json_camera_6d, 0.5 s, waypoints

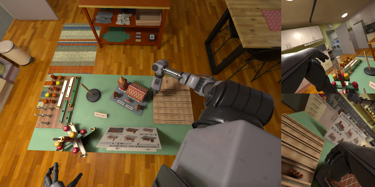R 127 -30 948, -6 34 94, -22 91 -34, 21, tips 15 29 124, 22 65 125, 5 65 125, -11 40 66, -27 38 59. L -324 346 517, -28 -17 95, 79 53 32, 96, tips 15 12 123, 26 -105 124, 5 -106 125, -16 -106 122, -40 -102 103. Base. Head -59 69. Camera 1001, 0 -36 -93
{"right": {"position": [0.127, -0.030, 0.948], "rotation": [0.973, 0.231, -0.016, -0.223, 0.913, -0.341], "gripper": 0.021, "thumb": [0.015, 0.029, 0.124], "index": [0.022, 0.065, 0.125], "middle": [0.005, 0.065, 0.125], "ring": [-0.011, 0.040, 0.066], "little": [-0.027, 0.038, 0.059]}, "left": {"position": [-0.324, 0.346, 0.517], "rotation": [0.551, -0.835, 0.016, 0.787, 0.526, 0.323], "gripper": 0.096, "thumb": [0.015, 0.012, 0.123], "index": [0.026, -0.105, 0.124], "middle": [0.005, -0.106, 0.125], "ring": [-0.016, -0.106, 0.122], "little": [-0.040, -0.102, 0.103]}, "base": [0.000, 0.000, 0.000], "head": [-1.023, 1.202]}

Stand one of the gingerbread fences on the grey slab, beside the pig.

{"right": {"position": [0.131, -0.030, 0.958], "rotation": [0.980, 0.201, -0.008, -0.191, 0.918, -0.349], "gripper": 0.021, "thumb": [0.015, 0.029, 0.124], "index": [0.022, 0.064, 0.125], "middle": [0.005, 0.064, 0.125], "ring": [-0.011, 0.040, 0.066], "little": [-0.027, 0.038, 0.059]}, "left": {"position": [-0.324, 0.346, 0.517], "rotation": [0.551, -0.835, 0.016, 0.787, 0.526, 0.323], "gripper": 0.096, "thumb": [0.015, 0.012, 0.123], "index": [0.026, -0.105, 0.124], "middle": [0.005, -0.106, 0.125], "ring": [-0.016, -0.106, 0.122], "little": [-0.040, -0.102, 0.103]}, "base": [0.000, 0.000, 0.000], "head": [-1.021, 1.201]}
